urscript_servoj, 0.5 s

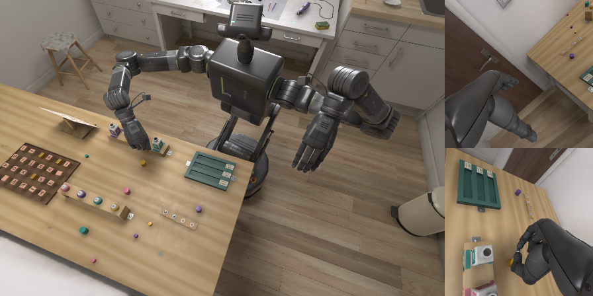R joints 90 61 -71 104 102 -68 -23, 493 -214 110, 0 0 -100, 44 90 0, 2, tips 17 34 107, 19 56 109, 7 45 63, -10 43 56, -22 42 51. L joints 155 79 -92 118 102 -103 40, 349 351 335, 0 0 -100, -100 0 0, 96, tips 15 12 123, 21 -106 124, 4 -106 125, -13 -107 122, -28 -104 102. Torso joints 190. Base. Camera 793 308 901, -48 -25 -84, -50 87 2
servoj([1.5658, 1.0626, -1.2321, 1.8207, 1.7852, -1.1808, -0.3994]) # right
rq_move(251) # right
set_thumb([0.017, 0.034, 0.107]) # right
set_index([0.019, 0.056, 0.109]) # right
set_middle([0.007, 0.045, 0.063]) # right
set_ring([-0.010, 0.043, 0.056]) # right
set_little([-0.022, 0.042, 0.051]) # right
servoj([2.7096, 1.3817, -1.6057, 2.0625, 1.7722, -1.8017, 0.7042]) # left
rq_move(0) # left
set_thumb([0.015, 0.012, 0.123]) # left
set_index([0.021, -0.106, 0.124]) # left
set_middle([0.004, -0.106, 0.125]) # left
set_ring([-0.013, -0.107, 0.122]) # left
set_little([-0.028, -0.104, 0.102]) # left
set_torso([0.190])
set_base([0.000, 0.000, 0.0000])

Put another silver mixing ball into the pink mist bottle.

servoj([1.4981, 1.2622, -1.1658, 1.8387, 1.9528, -1.2552, -0.6810]) # right
rq_move(255) # right
set_thumb([0.017, 0.036, 0.106]) # right
set_index([0.020, 0.052, 0.106]) # right
set_middle([0.007, 0.044, 0.066]) # right
set_ring([-0.010, 0.042, 0.058]) # right
set_little([-0.021, 0.041, 0.053]) # right
set_base([0.000, 0.000, -0.0003])
